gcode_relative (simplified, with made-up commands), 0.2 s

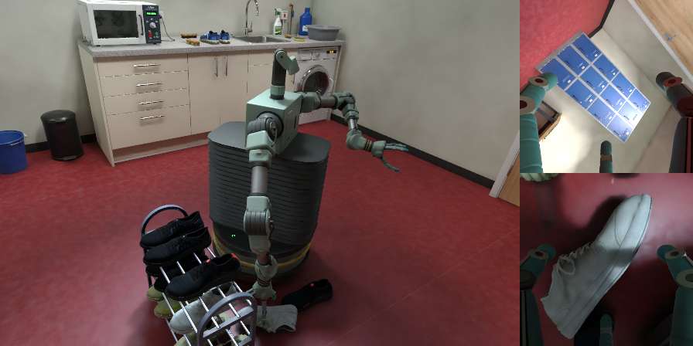R 162 -421 99, -3 -6 -100, -51 86 -3, 138, tips 0 -77 147, 67 39 147, -67 38 147. L 610 297 647, 99 0 -10, 3 97 26, 135, tips 0 76 147, 65 -37 147, -65 -38 147. Base. Camera 466 -1372 1336, -30 82 -48, 93 37 6

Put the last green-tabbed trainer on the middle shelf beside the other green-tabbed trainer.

T1 G91 G1 X-0.7 Y-0.3 Z-24.8 A0.0 B0.0 C0.0 S138.1
T2 G91 G1 X0.0 Y0.0 Z0.0 A0.0 B0.0 C0.0 S134.8
